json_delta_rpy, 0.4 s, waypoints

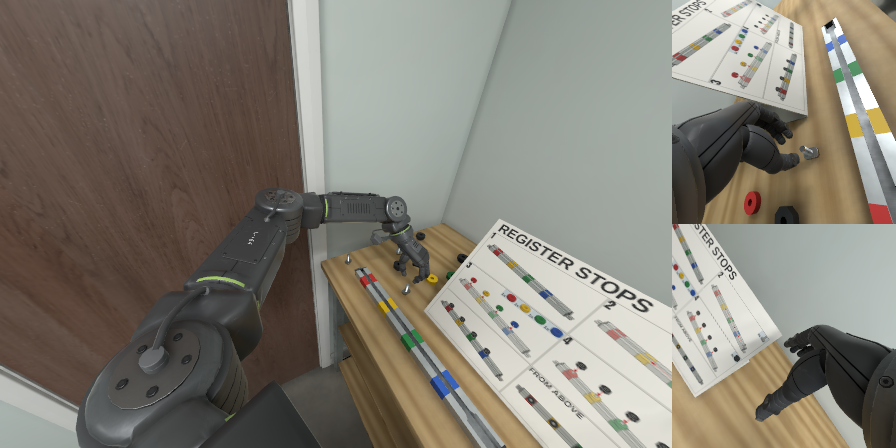R 436 -296 312, 0 0 -100, 100 0 0, 81, tips 13 -10 103, 18 89 104, 3 90 105, -11 90 102, -24 88 86. L 572 228 65, 0 0 -100, -14 99 0, 21, tips 13 -23 105, 20 -56 106, 5 -56 105, -8 -34 56, -18 -33 50. Base. Camera 116 63 549, 58 59 -57, 71 -70 0

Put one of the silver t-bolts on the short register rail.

{"right": {"position": {"x": -0.3, "y": 0.0, "z": 0.2}, "rotation": {"roll": 0.0, "pitch": -0.1, "yaw": 0.0}}, "left": {"position": {"x": -2.7, "y": -0.9, "z": -16.3}, "rotation": {"roll": 0.3, "pitch": -0.2, "yaw": 0.0}, "thumb": {"thumb_x": -0.1, "thumb_y": -1.6, "thumb_z": 0.0}, "index": {"index_x": 0.0, "index_y": 1.9, "index_z": 0.0}, "middle": {"middle_x": 0.0, "middle_y": 0.9, "middle_z": 0.0}, "ring": {"ring_x": -0.8, "ring_y": -0.1, "ring_z": -0.6}, "little": {"little_x": 0.2, "little_y": 0.0, "little_z": 0.1}}, "base": {"forward": 0.1, "left": 0.1, "turn_left": 0.0}}
